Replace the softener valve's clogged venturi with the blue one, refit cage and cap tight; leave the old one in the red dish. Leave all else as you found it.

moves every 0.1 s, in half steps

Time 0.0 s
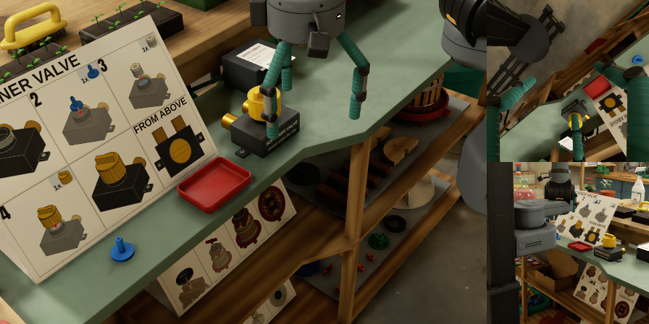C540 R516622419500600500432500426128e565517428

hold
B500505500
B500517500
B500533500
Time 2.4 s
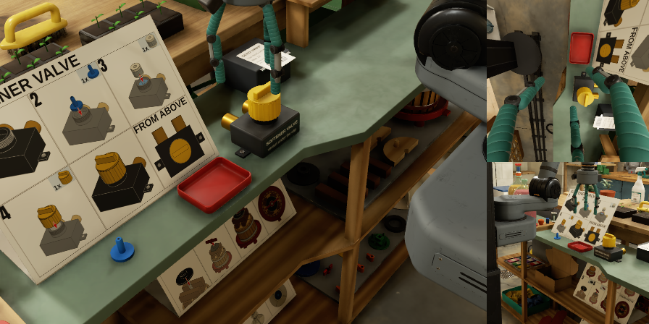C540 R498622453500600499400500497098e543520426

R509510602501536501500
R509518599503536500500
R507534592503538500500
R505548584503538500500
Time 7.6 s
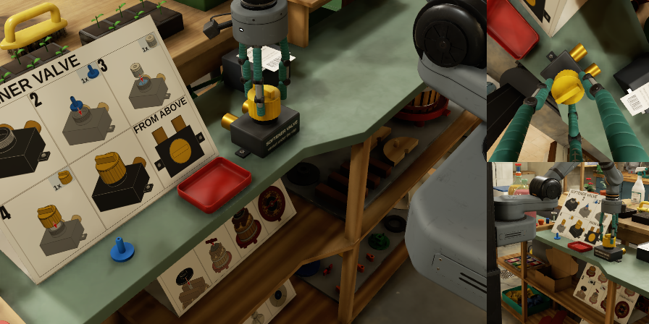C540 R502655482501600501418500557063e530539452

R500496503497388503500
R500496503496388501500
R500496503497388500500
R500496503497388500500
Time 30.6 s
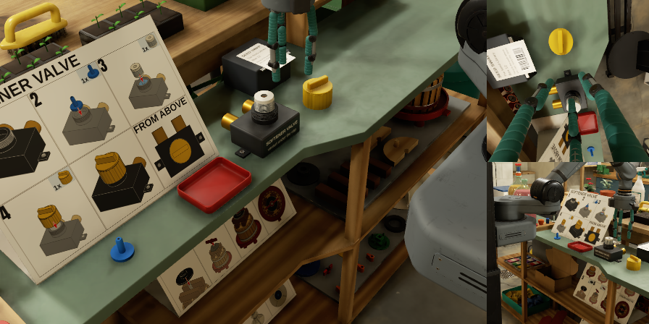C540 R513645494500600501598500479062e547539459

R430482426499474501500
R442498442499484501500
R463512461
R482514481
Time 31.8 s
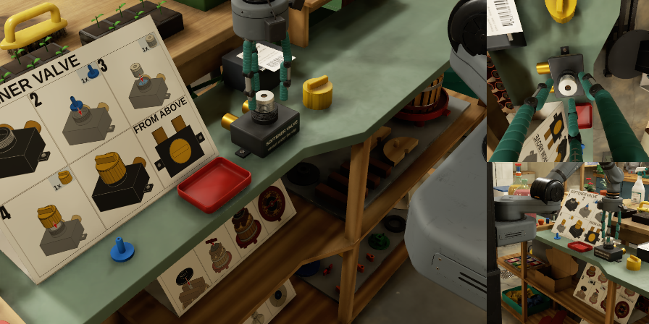C540 R502653482500600500599500488062e537541453

R500520500
hold
hold
R500500500500500500460
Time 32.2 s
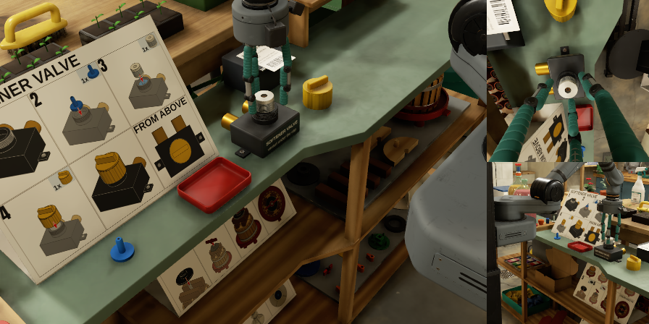C540 R502655482500600500599500488062e536542454

R500500500500500500460
R500500500500500500460
R500500500500500500460
R500500500500500500460
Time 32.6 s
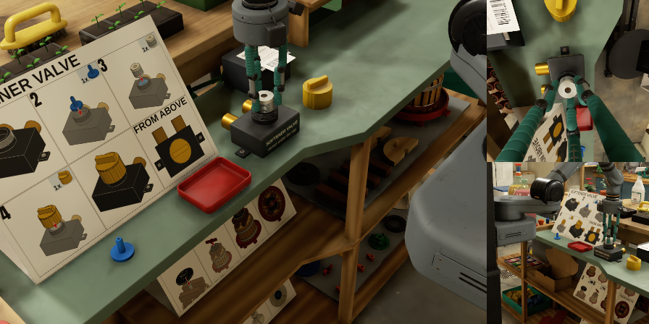C540 R502655482500600500599500488037e536542454

R500500500500500500461
hold
hold
hold
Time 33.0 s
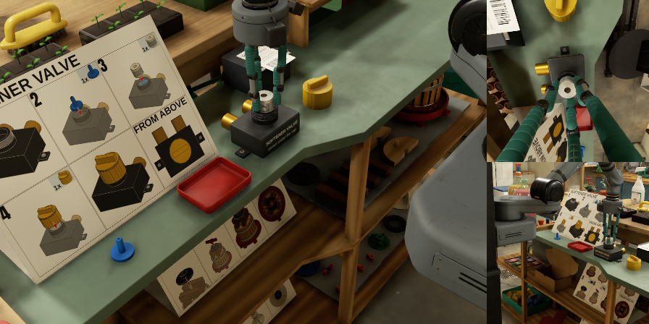C540 R502655482500600500599500488035e536542454

hold
R501480501
R501458501
R500448500
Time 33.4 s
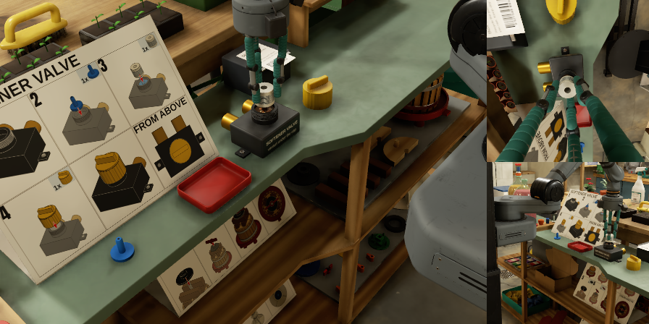C540 R502649482499600500599501488035e538540453

R501452499
R514456503499502499500
R531464507499506499500
R553498510500514500500
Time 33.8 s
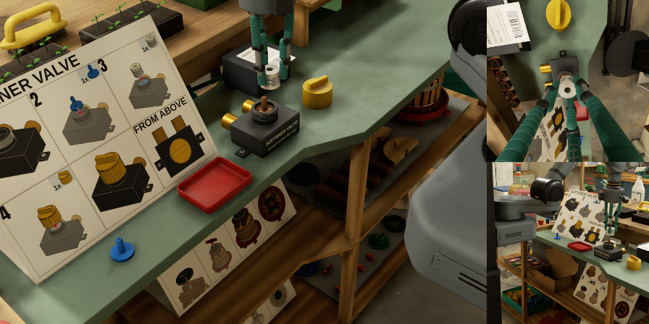C540 R506640483500600500599500485035e542535450

R569538512500520500500
R573558510500524500500
R572560512500526500500
R570558510500524500500
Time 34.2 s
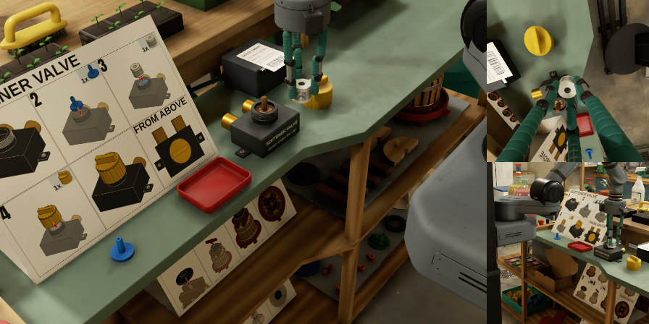C540 R522653486500600500594500467035e549536455

R570558510500524500500
R565560510500524500500
R556564507500520500500
R537556504501512499500
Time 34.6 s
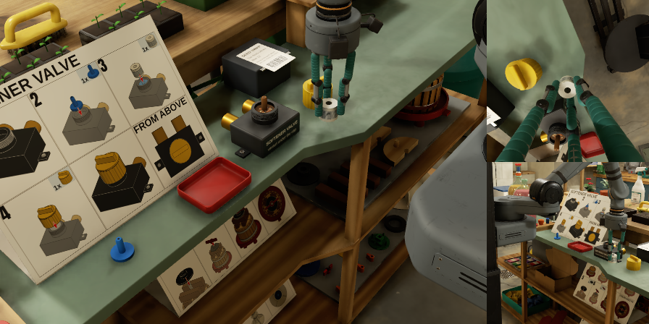C540 R536666487499600499588500453035e554541463

R517544503501504499500
R506532500
R500522500
R500510500500500500500
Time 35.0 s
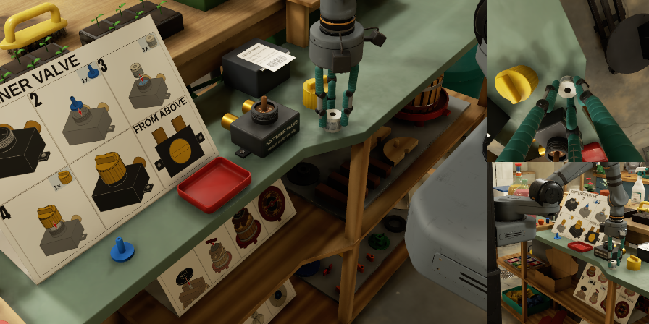C540 R537672488500600500588500452035e553546466

hold
hold
R500506500500500500517
hold
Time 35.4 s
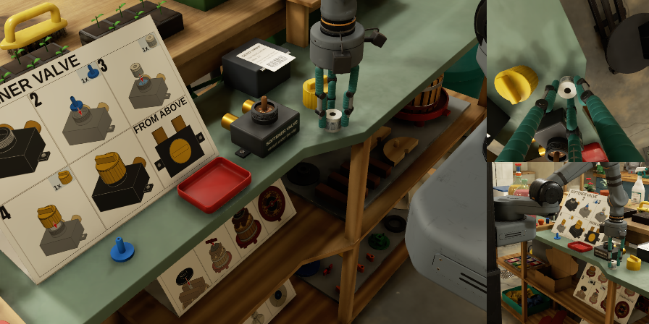C540 R537673488500600500588500452040e553546466

hold
hold
R499498499
hold
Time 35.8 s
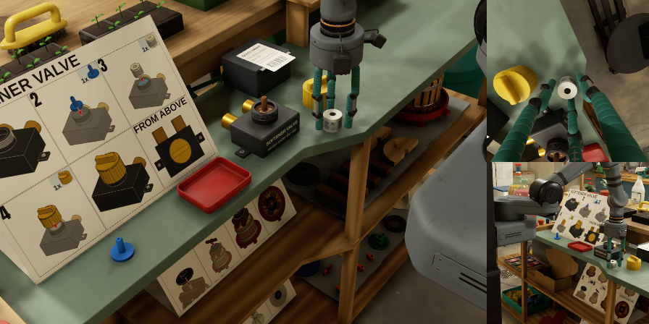C540 R537673488500600500588500452052e553547466

R497486500
R497460500
R487436498500496500482
R468422495500486500500
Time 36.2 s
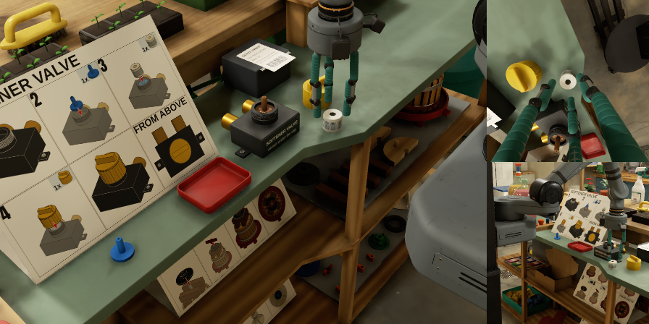C540 R535663487499600500589501454051e555541463

R446422493499480499500
R430430490499480499500
R420438488499478499500
R415440486500478500500
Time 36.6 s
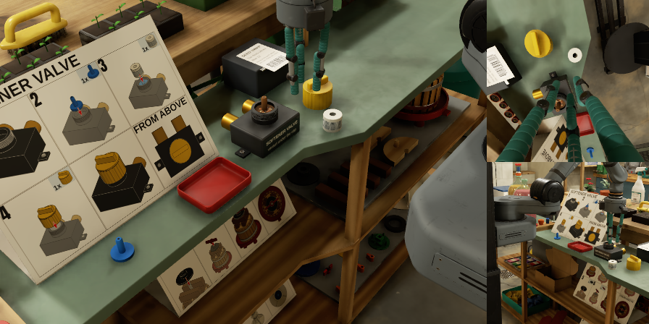C540 R519647485500600500595500469034e550534454

R414446488500480500500
R413456486500478500500
R425492488500480500500
R456548492500482500500
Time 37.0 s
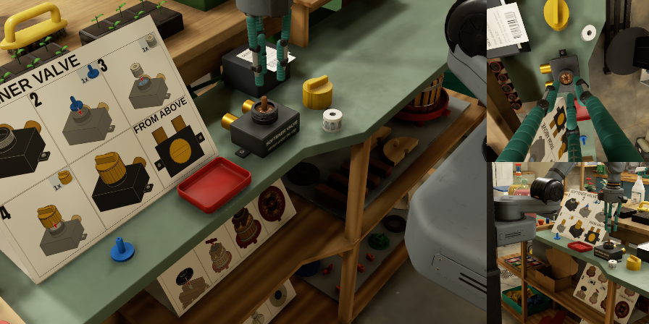C540 R503642482500600500599500484034e541535450

R482576498499486501500
R497568500
R501542501
R501518499
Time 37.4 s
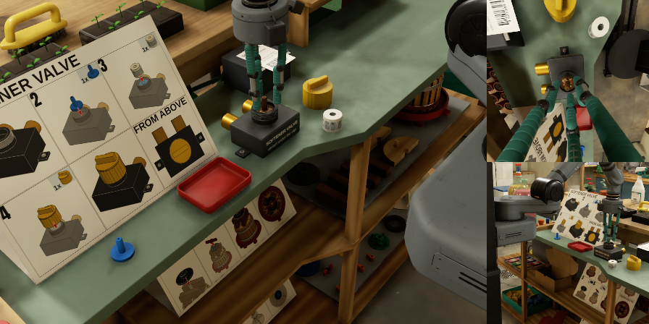C540 R502654482500600499599500488034e536542454

hold
hold
R499500501500500500465
hold
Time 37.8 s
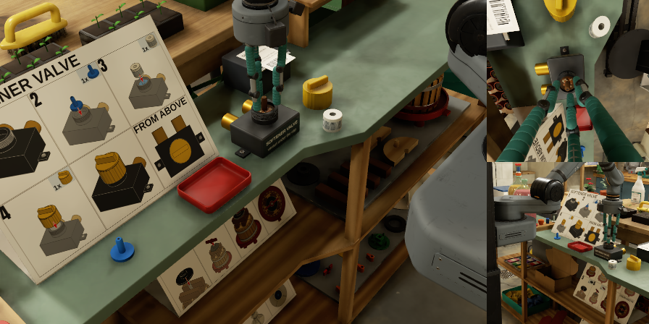C540 R502655482500600500599500488030e536542454

R500500500
hold
hold
hold
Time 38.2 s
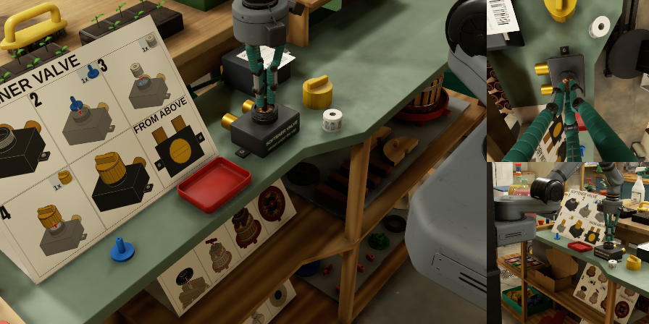C540 R502655482500600500599500488011e536542454

hold
hold
hold
hold
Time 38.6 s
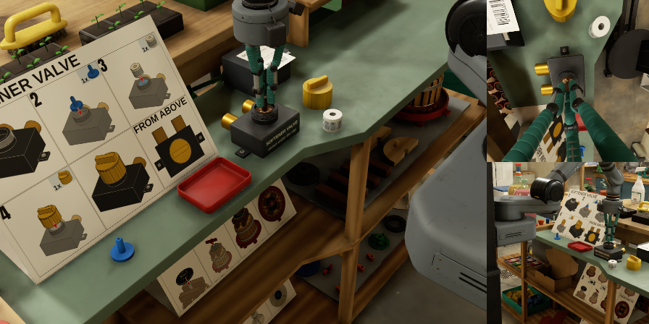C540 R502655482500600500599500488010e536542454

R500480500
R497460497
R489458480
R477472458
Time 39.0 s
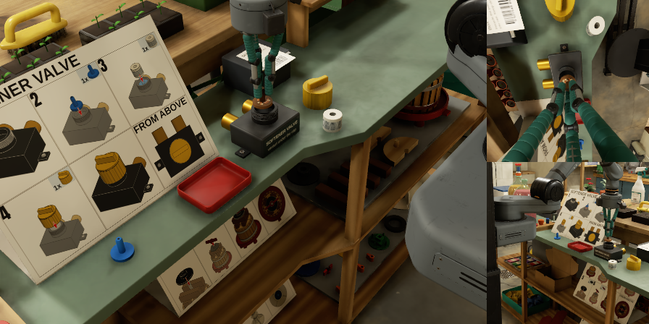C540 R500647479499600500599501488010e537538451

R465496440
R457514428e468504467
R454524422e466508464
R457524422e463508464
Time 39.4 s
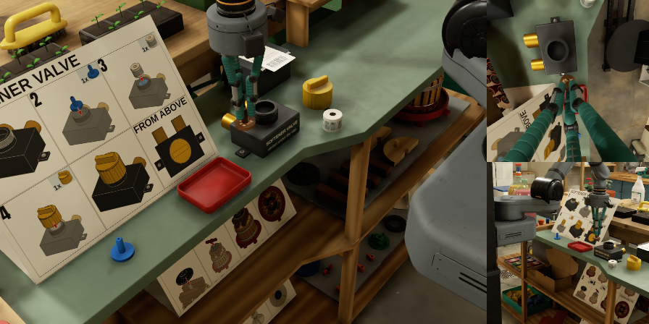C540 R491651464500600500599500488010e531538443

R457522422e464506462
R457522422
R457526425
R461528432500500500500
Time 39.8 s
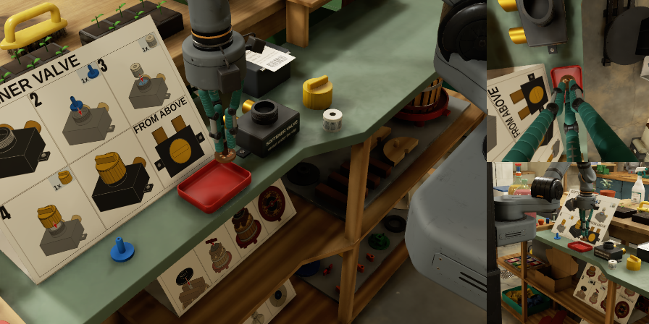C540 R481656447500600500599500488010e522540435

R472532450
R482530470
R493518487
R499506496
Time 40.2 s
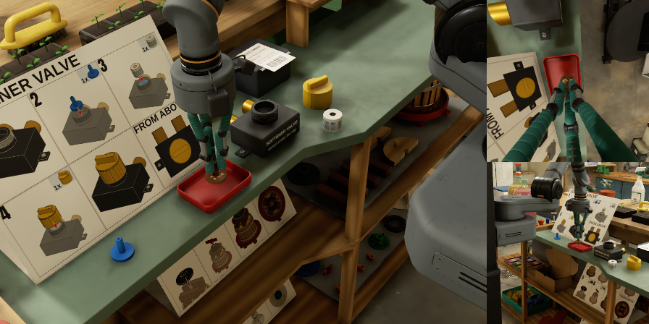C540 R478661441500600500599500488010e516544431

hold
R500500500
R497502503
R495518513
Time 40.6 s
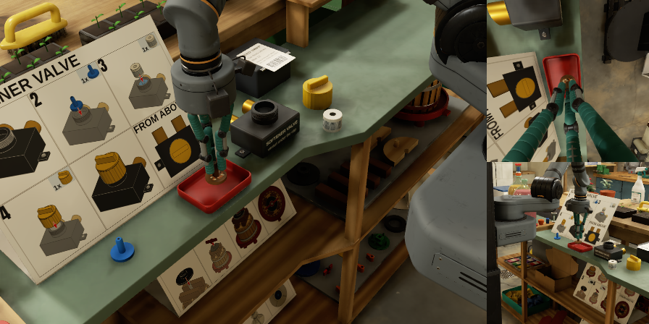C540 R477662442500600500599500488010e516544431

R492534521
R494540517
R498538507
R500522500
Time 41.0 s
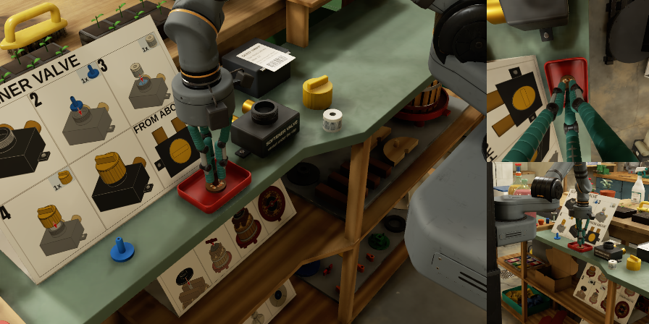C540 R477669445500600500599500488010e512550434

hold
hold
R500506500500500500518
hold
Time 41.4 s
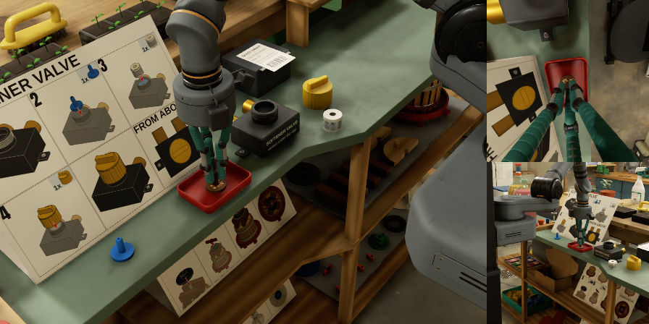C540 R477670445500600500599500488013e512550434

hold
hold
hold
hold
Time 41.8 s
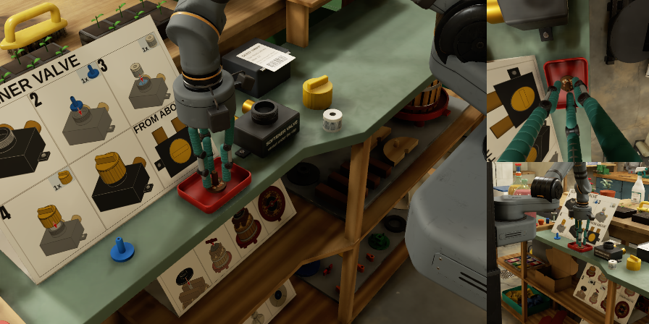C540 R477670444500600500599500488028e512550434

R500486500
R499462499
R490442490500500500517
R475434474
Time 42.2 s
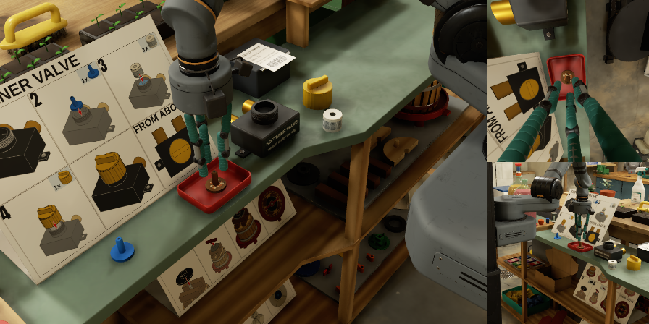C540 R475661443499600500599501488028e514546432

R456446456
R438474440
R430496432
R427504429
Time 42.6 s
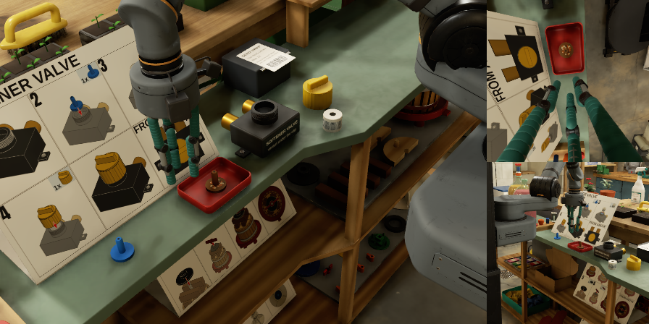C540 R462656430500600500599500488035e509544424

R430506429
R431504430
R430504429
R431508430
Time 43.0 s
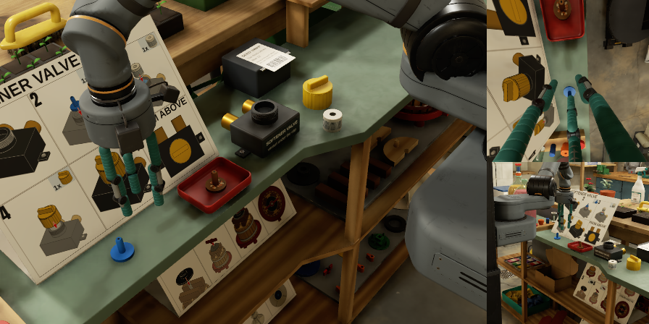C540 R446657415500600500599500488045e498551413

R442514442
R460522461
R477522478
hold
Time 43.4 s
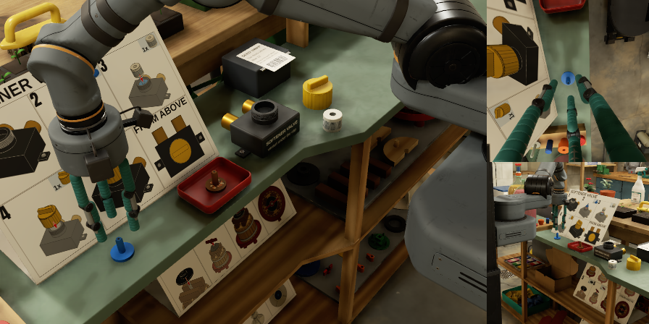C540 R439661407500600500599500488045e490558406

hold
hold
R500500500
R499512499
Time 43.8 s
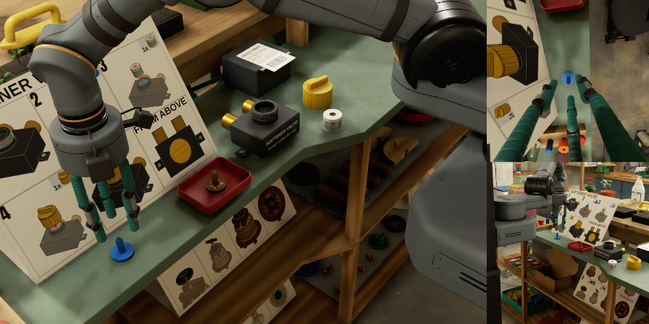C540 R439661407500600500599500488045e490558406

R499532499
R499542499
R500542500
R500530500500500500500
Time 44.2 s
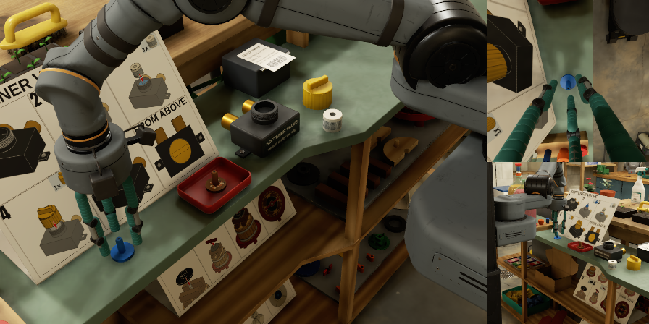C540 R439669407500600500599500488045e488563406

R501514499
hold
hold
R500500500500500500460
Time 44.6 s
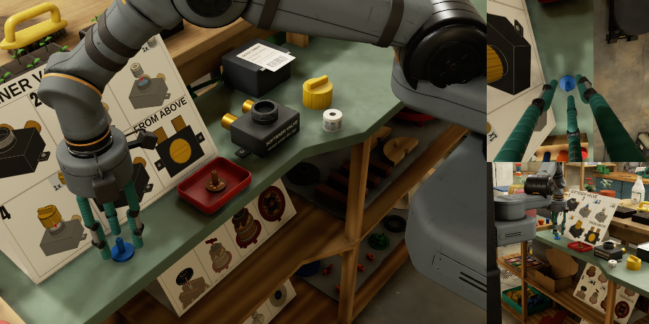C540 R439670406500600500599500488045e488564406

R499500501500500500460
R500500500500500500460
R500500500500500500462
hold
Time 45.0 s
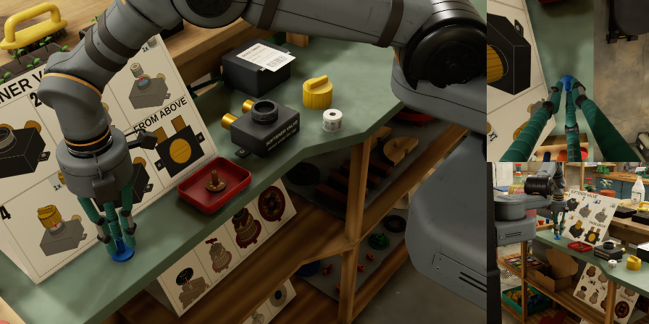C540 R439670406500600500599500488017e488564406

hold
hold
hold
hold
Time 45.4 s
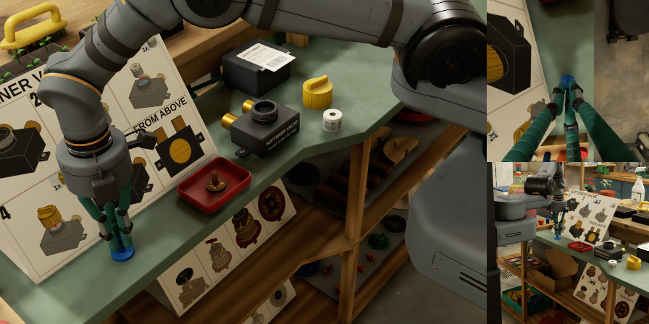C540 R439670407500600500599500488010e488564406

hold
hold
hold
R506472506
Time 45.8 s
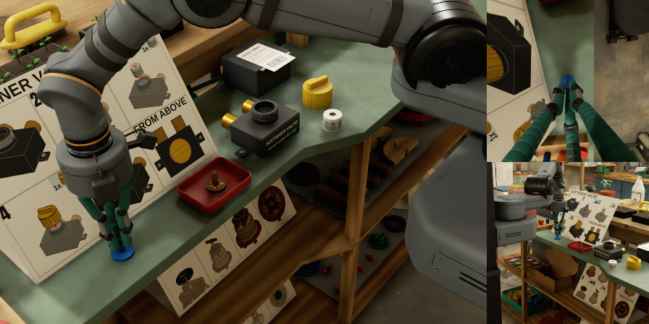C540 R439670407500600500599500488010e488564406

R512446516
R531440539
R551452562
R563466578
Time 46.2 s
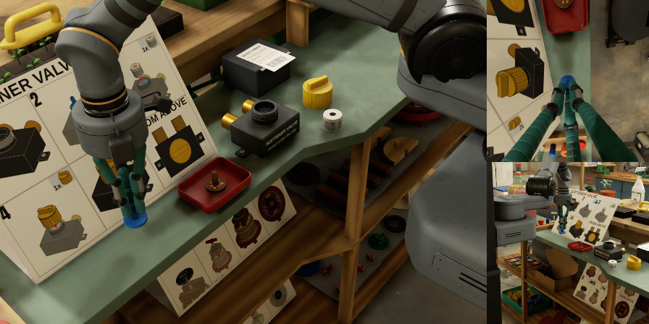C540 R447658417499600500599501488010e495553411

R570476583
R570482583e555472558
R567482582
R568482584
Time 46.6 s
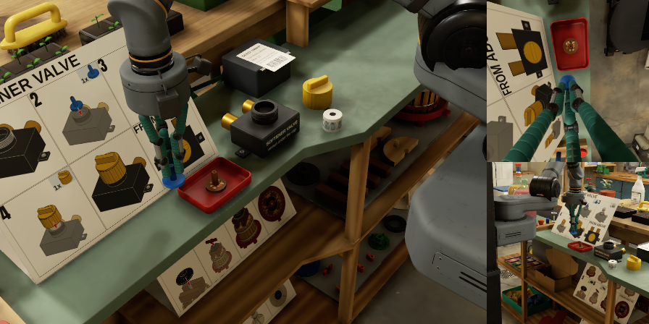C540 R462654435499600500599501488010e507546424

R568482584
R568482584
R568482584
R567482582
